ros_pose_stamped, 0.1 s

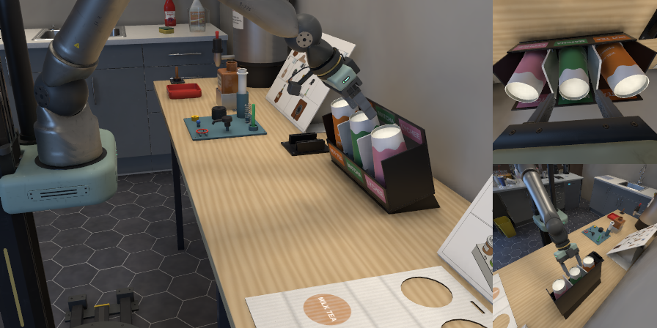R 688 -205 191, 66 0 -75, 0 100 0, 74. Camera 180 -1163 502, 23 89 -39, 97 -25 0
pose: {position: {x: 0.6884, y: -0.2045, z: 0.1910}, orientation: {x: 0.001, y: 0.936, z: 0.002, w: 0.351}}
gripper: {position: 0.0739}

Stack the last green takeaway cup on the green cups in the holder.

pose: {position: {x: 0.6884, y: -0.2046, z: 0.1912}, orientation: {x: 0.001, y: 0.936, z: 0.002, w: 0.351}}
